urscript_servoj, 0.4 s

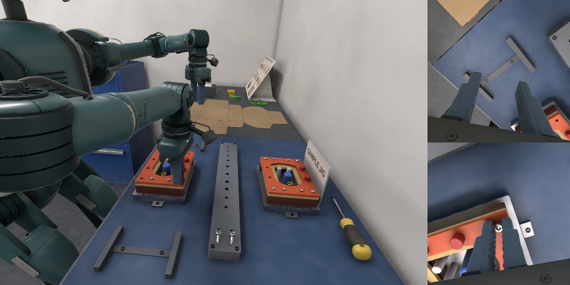R joints 89 30 -95 108 -93 85 -95, 409 -79 870, 0 1 -100, -13 -99 -1, 9. L joints 102 64 -91 113 -81 97 -93, 407 284 977, 0 0 -100, 60 -80 0, 42. Torso joints 338. Base. Camera 519 -551 1202, -5 90 -43, 100 7 4
servoj([1.5500, 0.5288, -1.6605, 1.8862, -1.6165, 1.4759, -1.6523]) # right
rq_move(233) # right
servoj([1.7767, 1.1153, -1.5803, 1.9771, -1.4158, 1.6978, -1.6289]) # left
rq_move(158) # left
set_torso([0.338])
set_base([0.000, 0.000, 0.0000])

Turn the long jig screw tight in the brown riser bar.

servoj([1.5318, 0.5315, -1.6428, 1.8870, -1.6335, 1.4887, -0.7505]) # right
rq_move(255) # right
servoj([1.7746, 1.1152, -1.5817, 1.9775, -1.4179, 1.6956, -1.6287]) # left
set_torso([0.339])
